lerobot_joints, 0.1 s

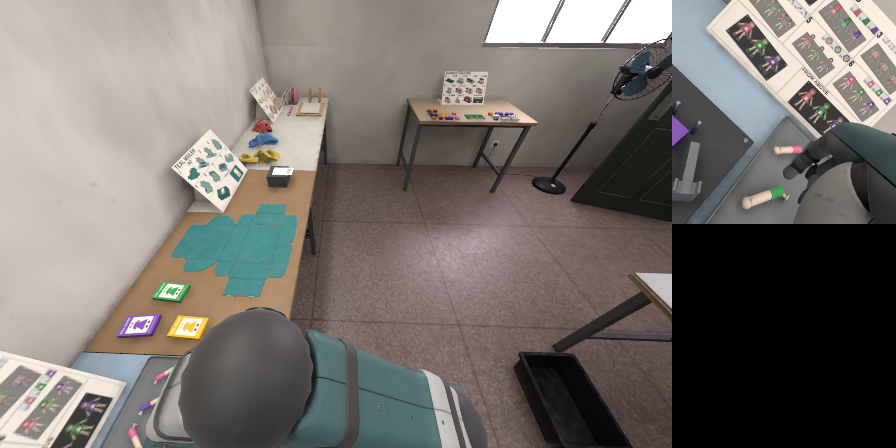R joints -84 36 121 -15 0, 100 513 886, 0 0 -100, 10 99 0, 53, tips 15 1 124, 15 93 125, 6 44 74. Torso joints 673. Base. Head -5 44. Camera 23 166 1629, 72 -6 -69, -8 -100 0
{"j1.pos": -83.9, "j2.pos": 36.2, "j3.pos": 121.5, "j4.pos": -14.8, "j5.pos": -0.2, "grip.pos": 55, "thumb_x.pos": 15.2, "thumb_y.pos": 0.8, "thumb_z.pos": 124.5, "index_x.pos": 15.3, "index_y.pos": 93.1, "index_z.pos": 125.4, "middle_x.pos": 5.8, "middle_y.pos": 43.7, "middle_z.pos": 74.0, "t1.pos": 672.6, "forward.pos": 0.0, "left.pos": 0.0, "turn_left.pos": 0.0, "pan.pos": -4.8, "tilt.pos": 43.7}

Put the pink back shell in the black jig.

{"j1.pos": -83.9, "j2.pos": 36.1, "j3.pos": 121.5, "j4.pos": -14.8, "j5.pos": -0.2, "grip.pos": 55, "thumb_x.pos": 15.3, "thumb_y.pos": 0.5, "thumb_z.pos": 124.4, "index_x.pos": 15.3, "index_y.pos": 93.1, "index_z.pos": 125.3, "middle_x.pos": 5.8, "middle_y.pos": 43.7, "middle_z.pos": 73.3, "t1.pos": 672.6, "forward.pos": -40.6, "left.pos": 0.0, "turn_left.pos": 0.0, "pan.pos": -4.8, "tilt.pos": 43.7}
